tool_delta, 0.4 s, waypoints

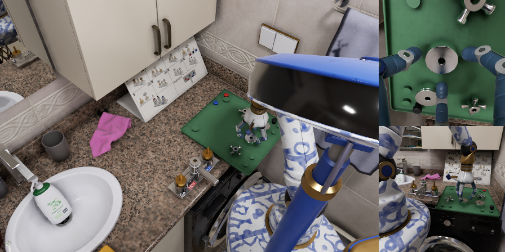R 259 1022 800, 0 100 -1, -56 0 83, 60, tips 0 -38 146, 33 19 147, -33 19 146. Base. Camera 1071, 1 77 64, 100 -1 0

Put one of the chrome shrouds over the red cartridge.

R500500519500500500491t500505500i496498500m504498500
